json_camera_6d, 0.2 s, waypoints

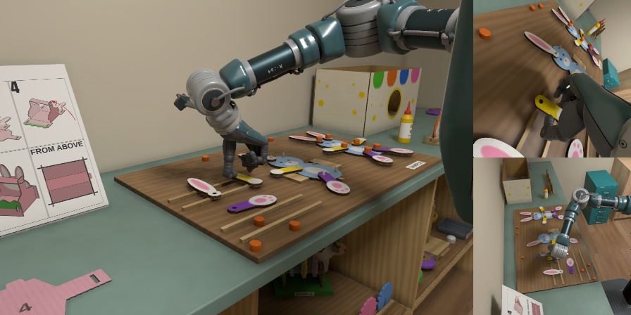R 14 41 822, 4 96 27, 67 -22 71, 22, tips 17 21 107, 17 73 108, 6 44 74, -10 40 66, -21 39 60. Base. Camera 312, 1 -95 -30
{"arm": {"position": [0.014, 0.041, 0.822], "rotation": [-0.740, -0.153, 0.654, 0.671, -0.223, 0.707], "gripper": 0.022, "thumb": [0.017, 0.021, 0.107], "index": [0.017, 0.073, 0.108], "middle": [0.006, 0.044, 0.074], "ring": [-0.010, 0.040, 0.066], "little": [-0.021, 0.039, 0.060]}, "base": [0.000, 0.000, 0.000]}

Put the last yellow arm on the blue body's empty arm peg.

{"arm": {"position": [0.014, 0.047, 0.824], "rotation": [-0.739, -0.155, 0.655, 0.672, -0.223, 0.706], "gripper": 0.022, "thumb": [0.017, 0.021, 0.107], "index": [0.016, 0.073, 0.108], "middle": [0.006, 0.044, 0.074], "ring": [-0.010, 0.040, 0.066], "little": [-0.021, 0.039, 0.060]}, "base": [0.000, 0.000, 0.000]}
